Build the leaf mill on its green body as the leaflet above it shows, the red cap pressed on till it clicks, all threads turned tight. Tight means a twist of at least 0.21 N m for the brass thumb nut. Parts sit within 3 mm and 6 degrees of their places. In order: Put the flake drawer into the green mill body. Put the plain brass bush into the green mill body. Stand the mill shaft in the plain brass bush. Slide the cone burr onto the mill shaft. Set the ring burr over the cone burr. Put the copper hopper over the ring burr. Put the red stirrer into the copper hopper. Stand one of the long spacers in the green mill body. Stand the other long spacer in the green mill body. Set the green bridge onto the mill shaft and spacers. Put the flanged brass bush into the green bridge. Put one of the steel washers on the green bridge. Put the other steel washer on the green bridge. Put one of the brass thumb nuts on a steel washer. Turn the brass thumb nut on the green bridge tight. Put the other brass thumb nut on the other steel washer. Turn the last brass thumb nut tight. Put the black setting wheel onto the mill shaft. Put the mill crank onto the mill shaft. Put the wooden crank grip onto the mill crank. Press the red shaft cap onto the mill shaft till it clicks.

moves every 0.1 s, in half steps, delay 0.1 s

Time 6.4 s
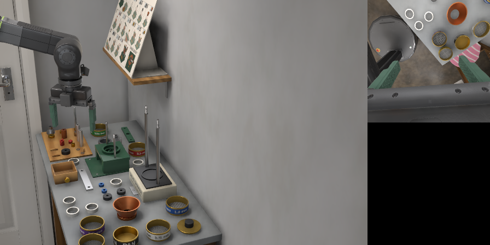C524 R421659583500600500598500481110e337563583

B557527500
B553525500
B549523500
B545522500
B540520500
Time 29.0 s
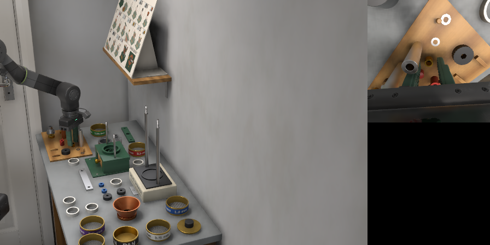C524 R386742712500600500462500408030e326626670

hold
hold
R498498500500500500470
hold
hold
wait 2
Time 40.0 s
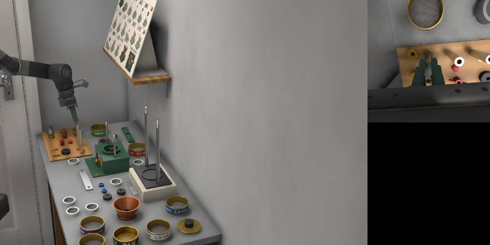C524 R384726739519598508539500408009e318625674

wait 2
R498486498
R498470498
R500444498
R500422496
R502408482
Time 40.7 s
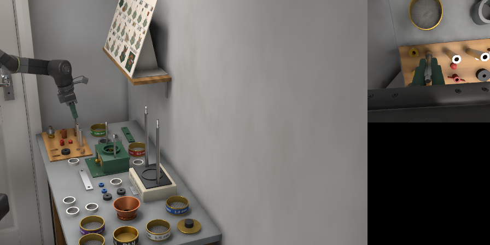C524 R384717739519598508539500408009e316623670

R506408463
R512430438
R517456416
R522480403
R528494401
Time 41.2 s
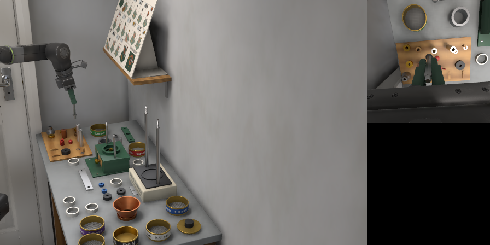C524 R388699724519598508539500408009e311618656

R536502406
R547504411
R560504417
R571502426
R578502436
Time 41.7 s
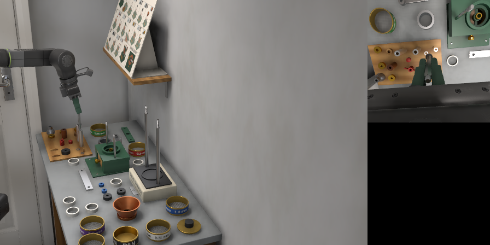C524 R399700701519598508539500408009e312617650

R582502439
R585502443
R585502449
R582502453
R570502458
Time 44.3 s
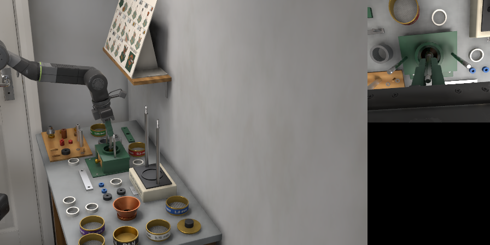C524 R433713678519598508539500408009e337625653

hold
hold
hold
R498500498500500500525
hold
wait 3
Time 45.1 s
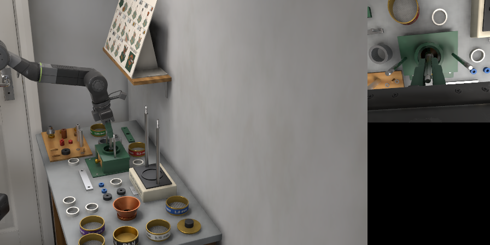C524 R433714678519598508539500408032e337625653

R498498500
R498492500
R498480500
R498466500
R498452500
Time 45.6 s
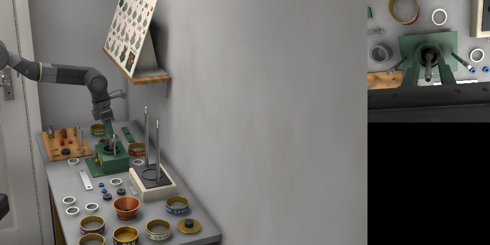C524 R433712678519598508539500408034e336625653

R498440500
R496428500
R481428512502494498500
R459438532503484494500
R441466548505478491500
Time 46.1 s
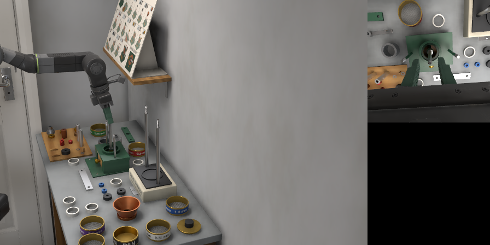C524 R430694680520598509542500409034e328622651

R432502557505474489500
R428526562505472489500
R426532562507472491500
R426532560507472493500
R424534560507470493500
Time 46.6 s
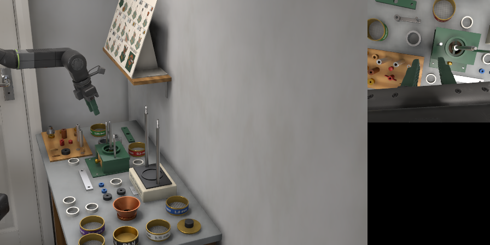C524 R411698697525595520563500423034e314618648

R424534562509470491500
R424532562509472493500
R424532562509472493500
R424532562511472493500
R424534560512472495500
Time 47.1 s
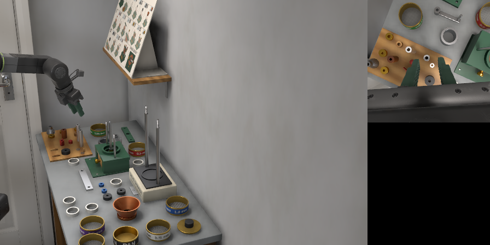C524 R393706712525591533581499441034e307616646

R424534560510470495500
R424532562510470495500
R424532562512472497500
R422534560512472499500
R422534560512472499500
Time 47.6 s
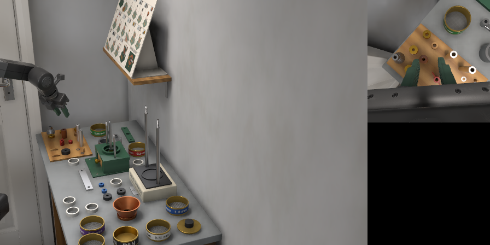C524 R370717731517585549595499467034e304616648

R430536558512474499500
R441540548510476499500
R459540532506484499500
R481534514
R494520503
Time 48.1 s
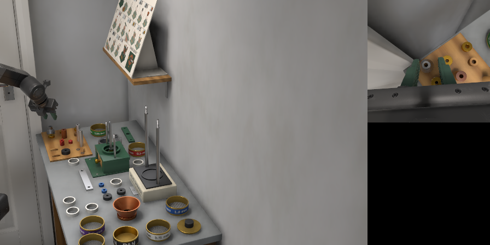C524 R355726743508581558599500486034e305617655

R500508498
hold
hold
hold
R496504500502490500500
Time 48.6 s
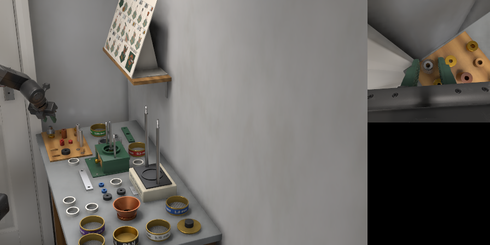C524 R354729744508581558599500487034e306618657

R494512501502484500500
R496526500500486500500
R498536498500490500500
R498532498
R498520498
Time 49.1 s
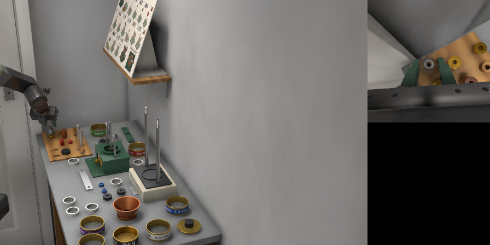C524 R353736744502581559600500497034e310620662

R498508500
hold
hold
hold
R500500498500500500466
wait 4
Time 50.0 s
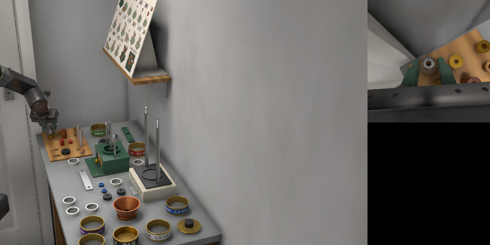C524 R353738744502581559600500497025e311620663

hold
hold
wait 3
R498486500
R502472496500502500500
R518454484500508500500
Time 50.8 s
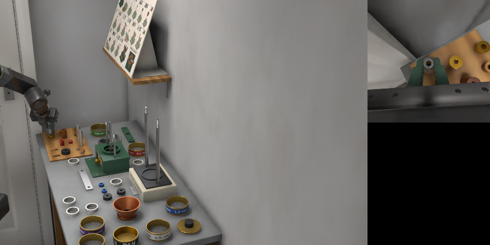C524 R353736744502581559600500497018e310620662

R539442470500516500500
R558444454500522500500
R568450443500528500500
R576452440500532498500
R576454440500532498500
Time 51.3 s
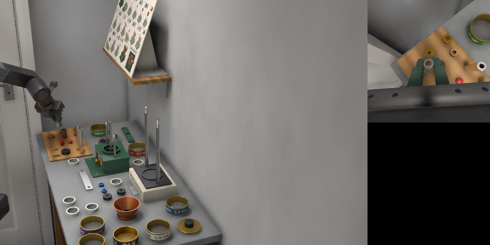C524 R370721731515581557597500474018e305616648

R576454440500532500500
R576454440500532500500
R576454438500532498500
R576454438500532498500
R574454438500532500500
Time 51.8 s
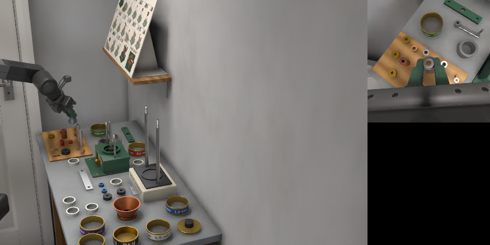C524 R391708714531581550585500447018e303616642

R576452438500532500500
R576454438500532498500
R574454438500532498500
R574454438500532498500
R574452438500532500500
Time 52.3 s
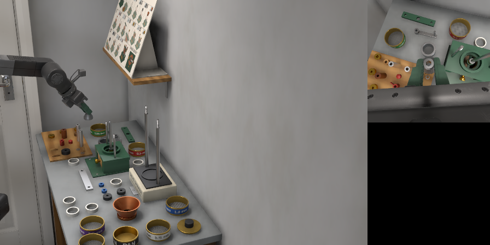C524 R409697698543581540567501426018e304616641

R574452438500532500500
R574454438500530498500
R568458443500528498500
R559464450500526500500
R537484468498518500500
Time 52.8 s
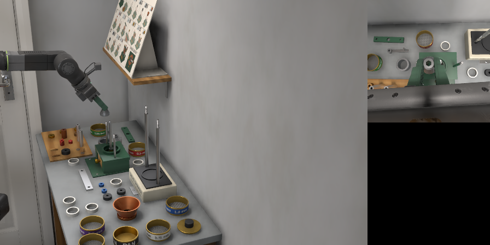C524 R431684680553581525542501409018e312617643

R517504486498508498500
R504508498500502498500
hold
hold
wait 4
R496498500
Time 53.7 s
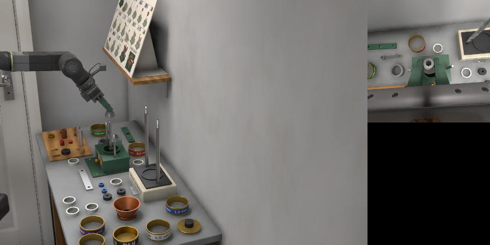C524 R433685678554581523539500408018e314617643

hold
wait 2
R498506500
R498516500
R498522500
R498522500
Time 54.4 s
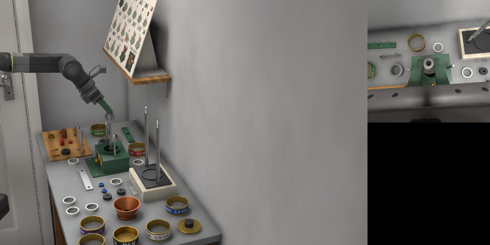C524 R433689678554581523539500408018e314617644

R496520500
R498516500
R498510500
R498506500
R496506500
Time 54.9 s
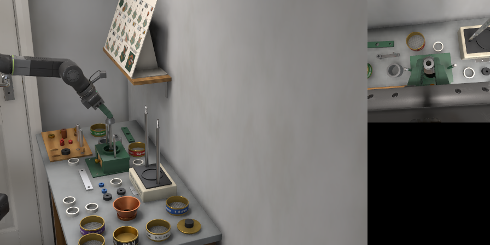C524 R433692678554581523539500408018e315617644

hold
hold
hold
R500500500
R500498500
R500500502
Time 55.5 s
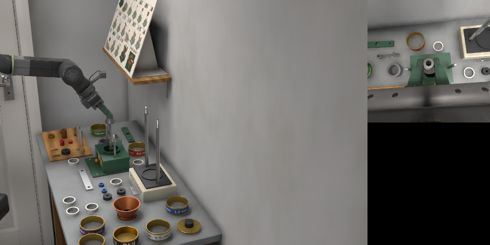C524 R433692678554581523539500408018e315617644

R498504500
hold
hold
hold
R498500502
R498498502
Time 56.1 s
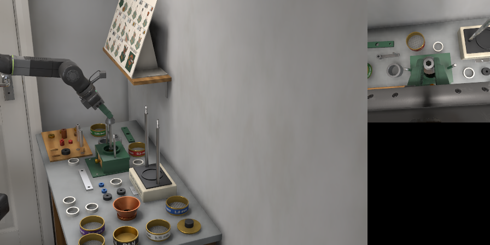C524 R433692678555581523539500408018e315617644

R500500502
R498504500
hold
R498504500
hold
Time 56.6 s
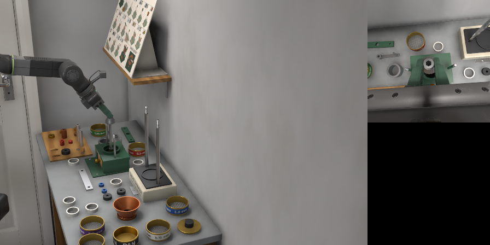C524 R433692678555581523539500408018e315617644

hold
R498500500500500500500
R498496500
R496496500502500496500
R496498498503500494500
R496500498502500496500
R498504500
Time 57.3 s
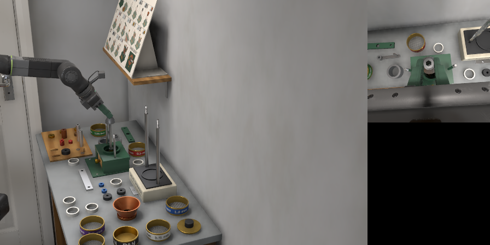C524 R433692678557579524539500408018e314617644

hold
R498504500500500500500
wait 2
R498500500
R496498498
R498500498
R498504500
hold
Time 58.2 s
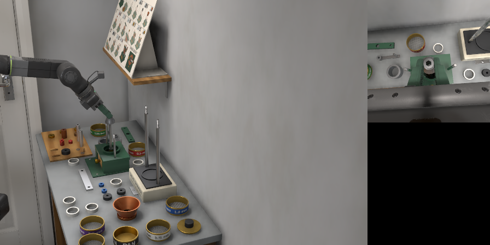C524 R433692678557579524539500408018e314617643

hold
hold
R500500500
R500496500
R500500502
R500504502
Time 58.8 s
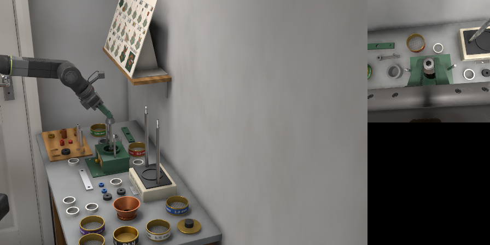C524 R433692678557579524539500408018e314617644

R498504500
hold
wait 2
R498500500
R496496498
R496500498
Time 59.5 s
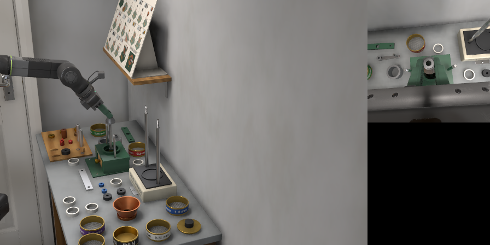C524 R433692678557579524539500408018e314617643

R498504500
hold
hold
hold
R496508498
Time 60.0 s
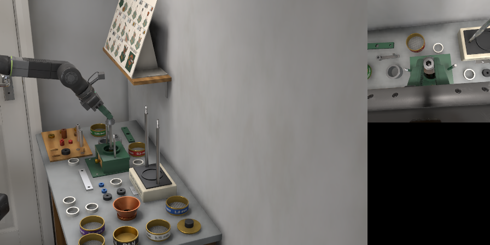C524 R433693678557579524539500408018e314617644

R496522500
R498536500
R498546500
R498552500
R498552500
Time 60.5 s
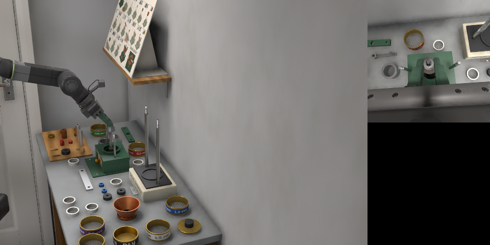C524 R433704678557579524539500408018e318618645

R498552500
R498552500
R498548500
R498544500
R498530500
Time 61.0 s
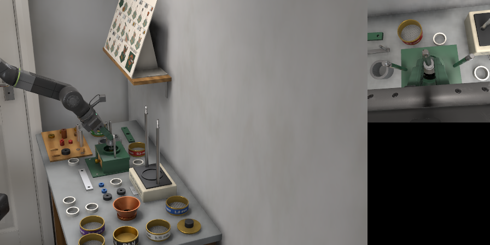C524 R433717678557579524539500408018e323620648

R498516500
R498506500
hold
hold
R498500500500500500540
R498500500500500500540
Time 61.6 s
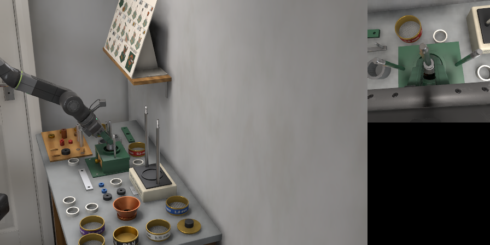C524 R433720678557579524539500408018e326621649

R498500500500500500540
R498500500500500500540
R498498500500500500539
hold
hold
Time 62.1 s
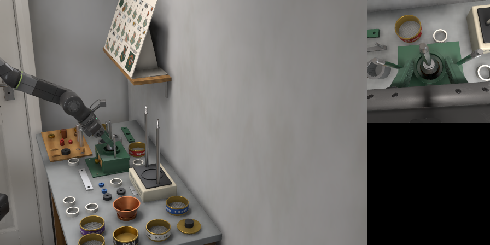C524 R433721678557579524539500408058e326621649

hold
hold
hold
R498492500
R498482500
R498464498500506502500
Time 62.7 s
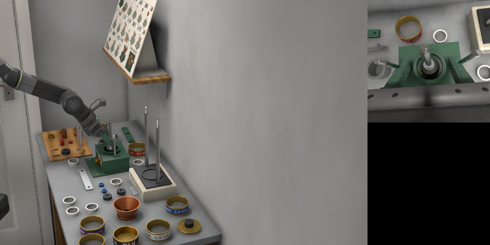C524 R433719678557579524539500408072e325620648

R500442496498516504500
R487432493497532510500
R464436484496550519500
R448460483496564521500
R443496492500570518500
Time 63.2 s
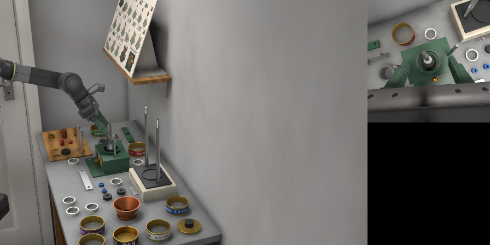C524 R426704675551586501502500400072e316618647

R443526510502572518500
R438540527504572518500
R449546548503564512500
R469546566500550502500
R490544577497540494500
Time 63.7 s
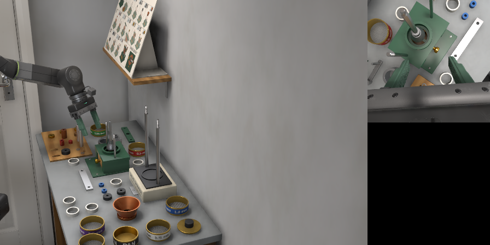C524 R414713683535591478448500415072e320620654

R508540580491536489500
R520540578486540485500
R524542576486546485500
R523538570487548489500
R521534562487546491500
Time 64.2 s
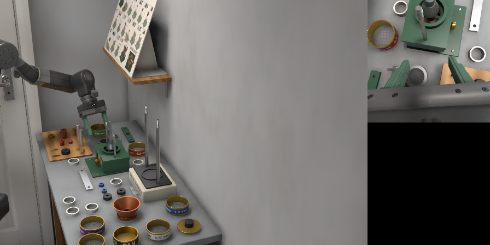C524 R418725706529583453415499447072e337636683

R513530547491534493500
R506524523496518496500
R501514506
hold
hold
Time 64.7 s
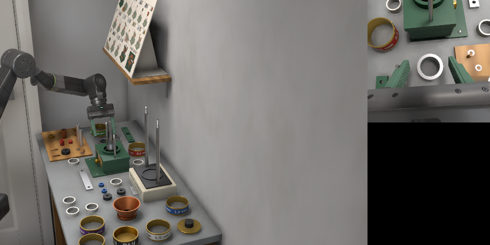C524 R421731713523580444408500462072e344646692

hold
hold
hold
R500498498
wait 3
R496508498
R496522498
R498534500
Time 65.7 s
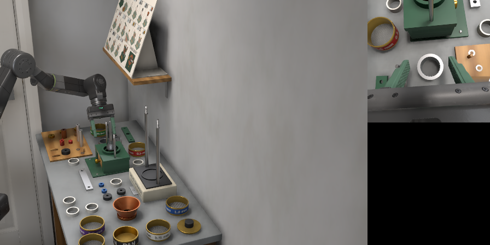C524 R421733713523580444408500461072e344646693

R498540500
R498534498
R498520498
hold
R498500500
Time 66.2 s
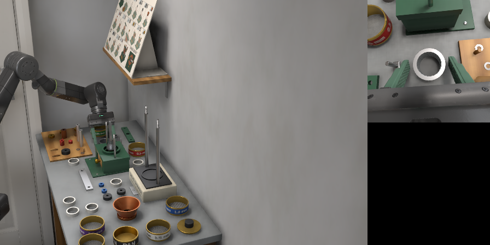C524 R421741713523580444408500461072e346649695

hold
hold
R498498498500500500460
R498498498500500500460
R498498498500500500460
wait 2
R500498498500500500460
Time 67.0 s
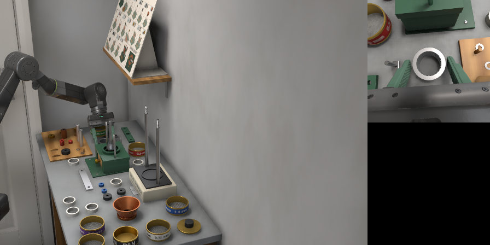C524 R420741713523580444408499461056e346649695

R500498498502500500490
R498498500502500500490
R498498500500500498490
hold
R498498498500500500500
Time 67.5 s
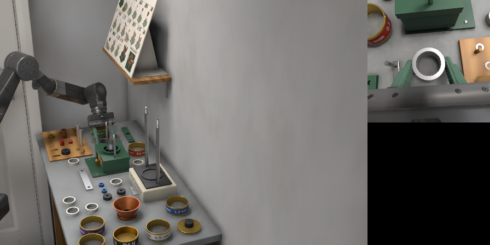C524 R421741713523580444408500461056e346649695

hold
hold
R498484498
R500468496500494500500
R503444492502470500500
R507424487502446502500
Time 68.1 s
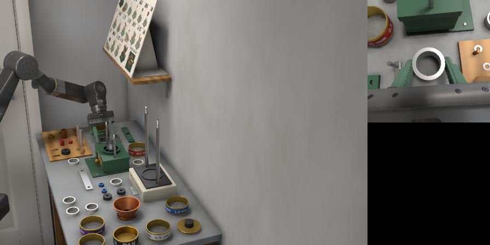C524 R421737713526580446410500457056e343644691

R508408485504432502500
R510406485504424504500
R508404483502420504500
R508406481500422502500
R508408477500422502500
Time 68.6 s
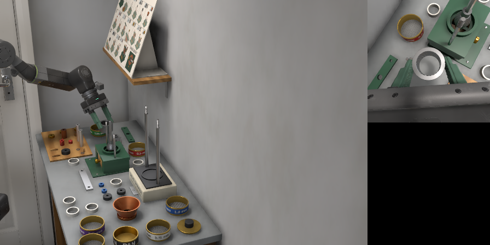C524 R424715709550583473452500412056e330628673

R509412469500422504500
R510422457500426502500
R513434448500430498500
R517448434500434496500
R520460420501438494500
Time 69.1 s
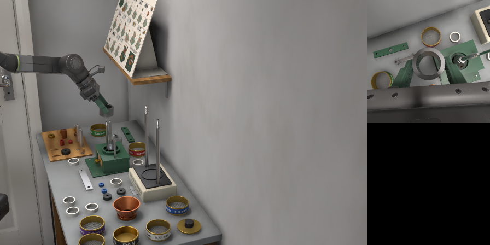C524 R427693698553583516528501404056e316618649

R521474413501448492500
R523490415501462492500
R516522442502478496500
R505554475
R498570496
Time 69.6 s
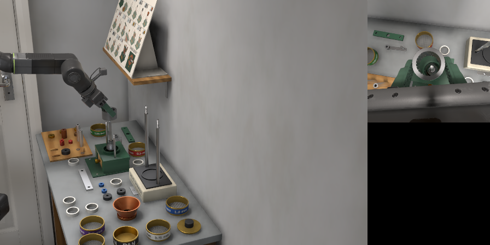C524 R433691679548580537560501420056e317618643

R496572502
R496572500500498500500
R498572498
R498556498
R496538500
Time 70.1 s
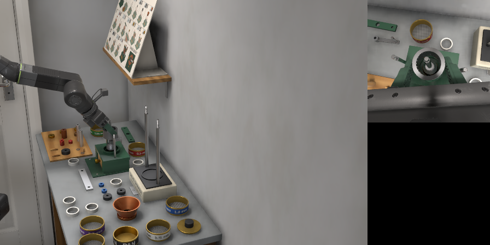C524 R433711678547580537561500421056e324620645

R496518500
hold
hold
R498506500
R498518500
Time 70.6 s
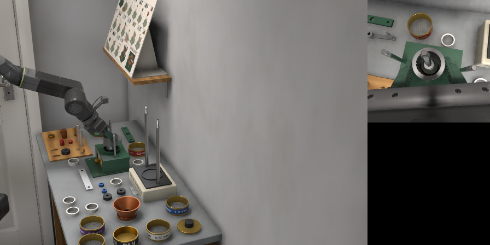C524 R433717678547580537561500421056e327621646

R498522500
R498518500
R498514500
R498508500
R498502498
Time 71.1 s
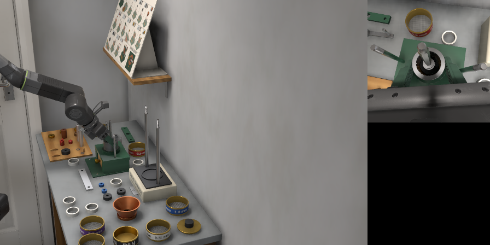C524 R433723678547580537561500421056e330622647

hold
hold
hold
R498502500
R498506500
R498508500
